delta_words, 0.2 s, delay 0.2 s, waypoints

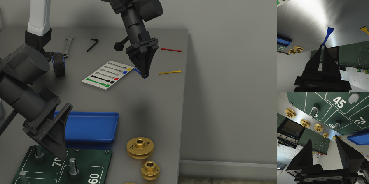R -206 637 757, 63 77 -4, -46 41 79, 75. L -10 710 1206, 29 80 -52, 88 0 48, 9. Camera 762, -2 54 84, 100 4 0

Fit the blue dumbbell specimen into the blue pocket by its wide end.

L left 47 up 4 away 58 tipnear 2 ccw 15 close 4
